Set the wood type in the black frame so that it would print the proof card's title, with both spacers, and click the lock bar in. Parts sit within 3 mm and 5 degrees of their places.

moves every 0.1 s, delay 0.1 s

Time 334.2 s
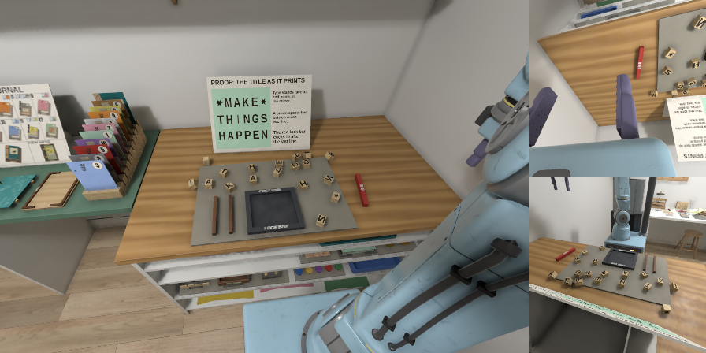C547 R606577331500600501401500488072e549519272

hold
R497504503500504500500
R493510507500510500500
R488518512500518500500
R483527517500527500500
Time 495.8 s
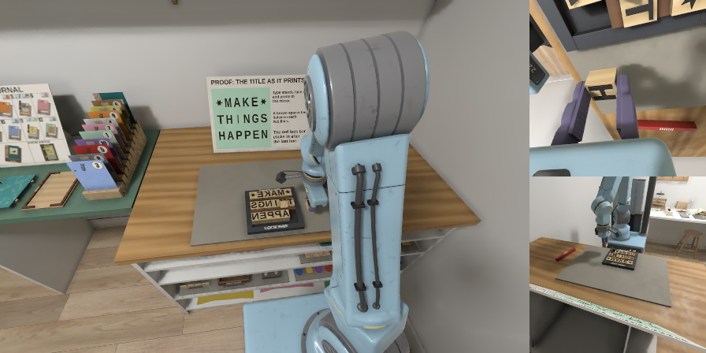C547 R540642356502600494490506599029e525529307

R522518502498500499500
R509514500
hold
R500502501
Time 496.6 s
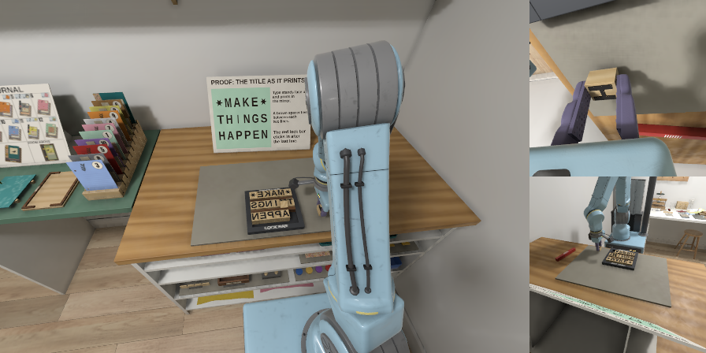C547 R546649357503600492490508599029e526533315

R500508500
R500505499
R500503500
R500502500499500500510
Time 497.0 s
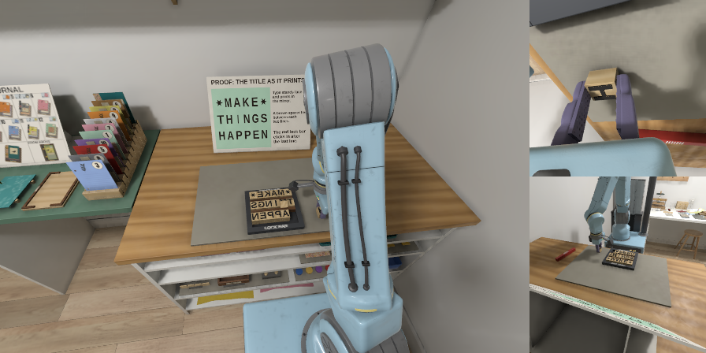C547 R546651356503600492490508599029e526534317

R500501500499500500509
hold
hold
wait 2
R499493501
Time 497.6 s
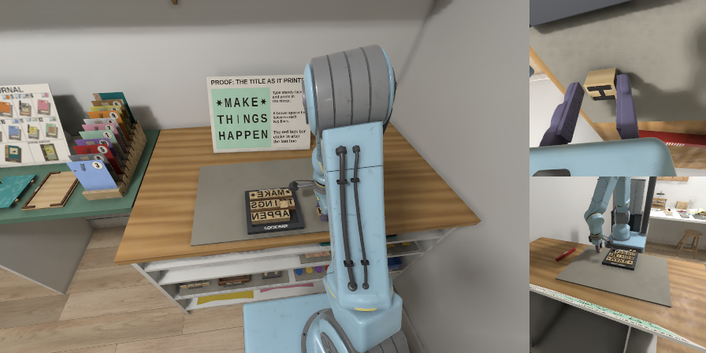C547 R546652356503600491490509599038e526534317

R499485503
R495478504498495501500
R490475505494488502493
R482482506490477503500
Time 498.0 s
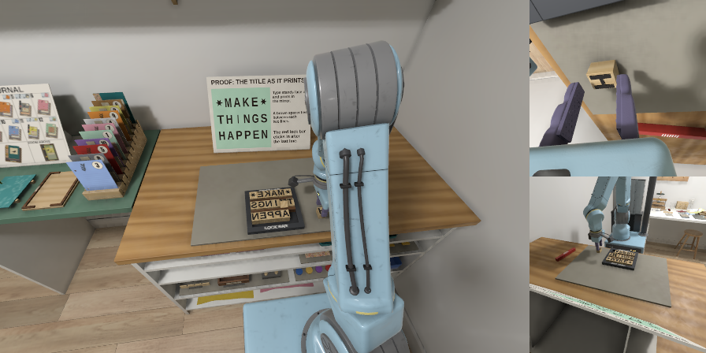C547 R545644358502599489484511598038e526531312

R476492505486468505500
R473498505484465507500
R474499504483465510500
R473500504483465512500
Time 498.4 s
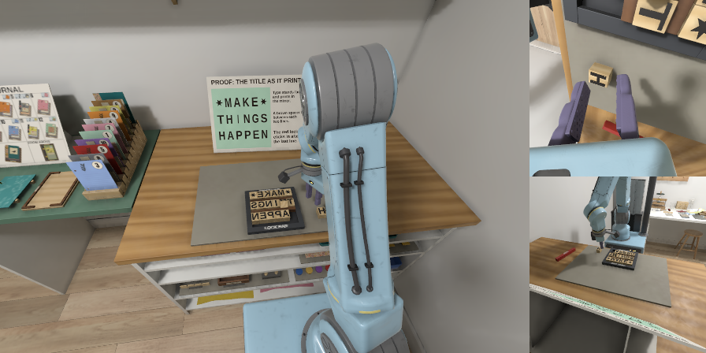C547 R534640360504595469439527575031e525536319

R473500504483467514500
R473499504483468516500
R473500505483469518500
R474500504484471519500
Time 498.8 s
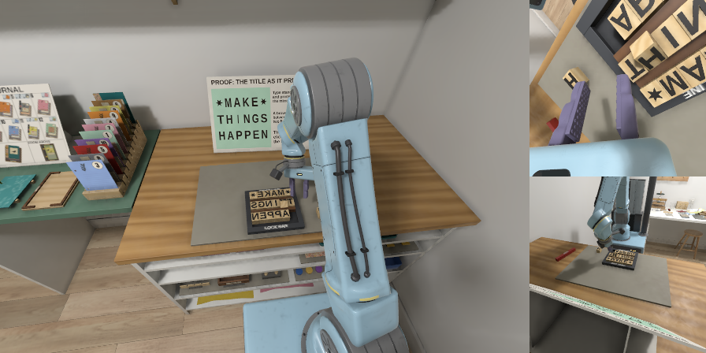C547 R522640362505585447407523527031e524543329

R476500503485474519500
R482502500488481515500
R490504498493490509500
R496503497497496504500
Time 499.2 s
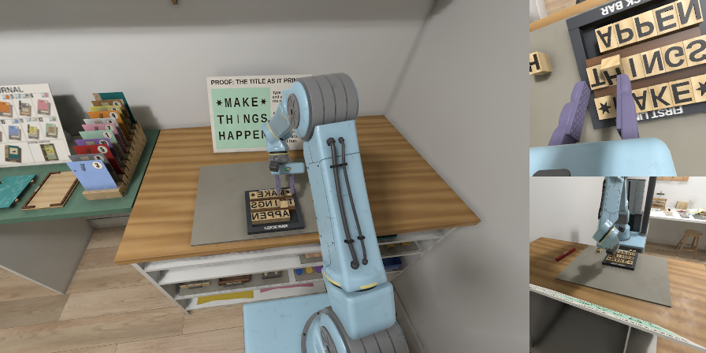C547 R513641362506574433400501492031e524550336

hold
hold
hold
R501503496500499500500
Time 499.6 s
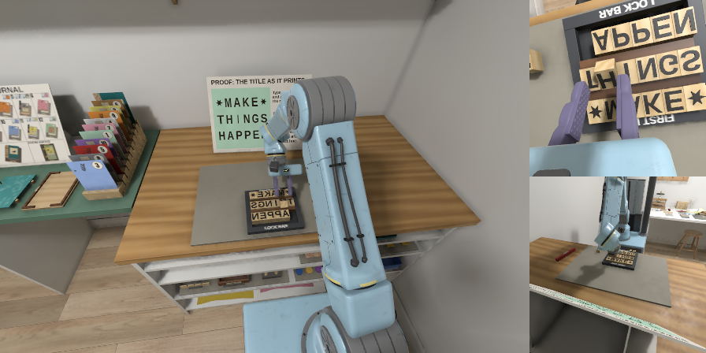C547 R512641362506573432401499490031e524550337

R501507493
R501509492
R501508493
R502505495
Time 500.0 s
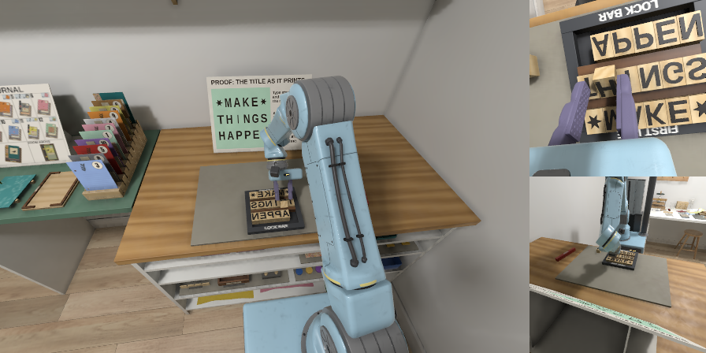C547 R513645359507573432401499489031e524550337

R502501498
hold
R501500501
R500500501500500500468
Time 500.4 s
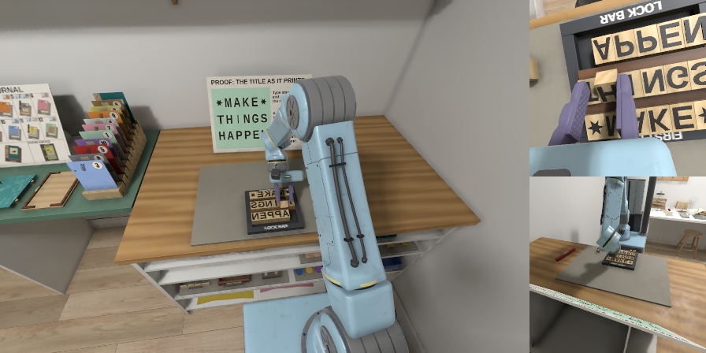C547 R513645358507573432401499489031e524550337

R500500500
hold
hold
hold
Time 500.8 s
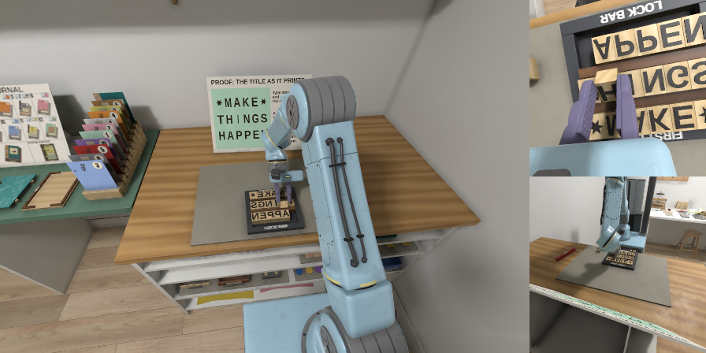C547 R513645358507573432401499489023e524550337

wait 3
R500499500
R500498500502500499500
R500497500506500499500
R500496499510500501500
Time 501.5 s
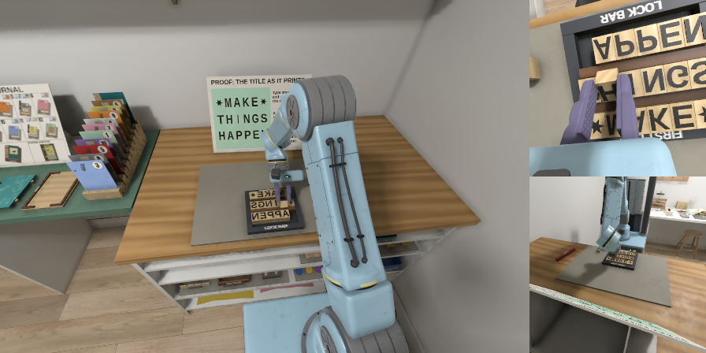C547 R513644358507575434401500489023e524548335

R500497499514500502500
R500498499517500502500
R500498499518500502500
R500499499518500502500
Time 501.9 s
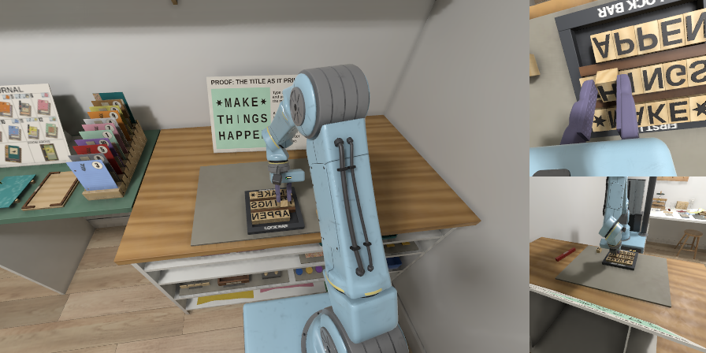C547 R513643358505588452401499489023e525540325

R500500499519500502500
R500500499519500502500
R500500499520500502500
R500501499520500502500
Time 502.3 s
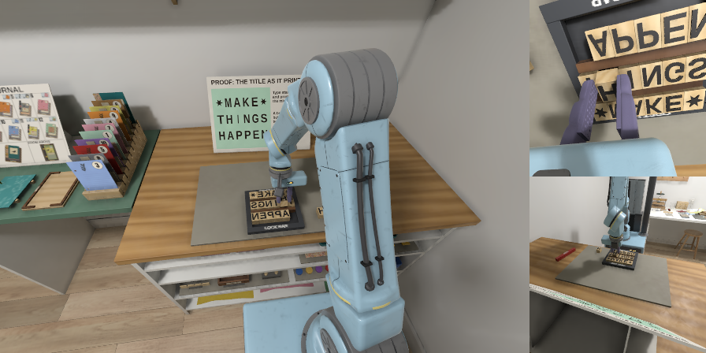C547 R514643358502598479401500489023e527532313

R500501499519500502500
R500501500518500502500
R500501500517500502500
R500501500515500502500
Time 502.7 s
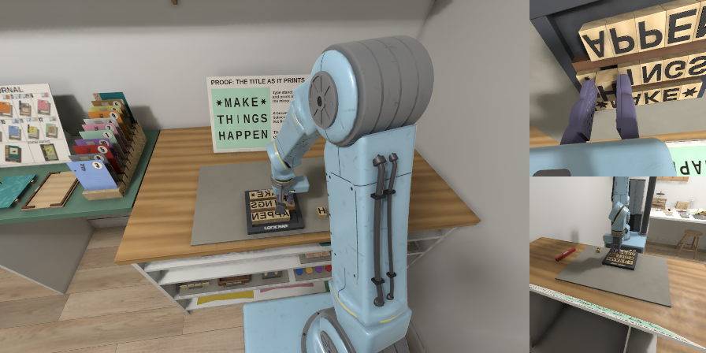C547 R514644357499600507401500489023e527528305

R500500499509500501500
hold
hold
hold
